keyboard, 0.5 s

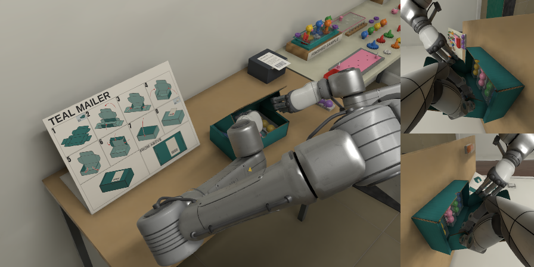R 265 798 1001, -47 61 64, -81 -1 -59, 0, tips 17 39 134, 25 53 135, 6 55 134, -11 63 131. L 111 799 889, -47 61 64, -81 0 -59, 0, tips 17 -41 134, 25 -56 135, 7 -56 133, -12 -69 131. Base. Camera 916, 0 68 73, 100 0 0

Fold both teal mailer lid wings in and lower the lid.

R> d5 f17 s5 i5 j4 L> d3 f18 s7 i5 j4 index -1 1 -1
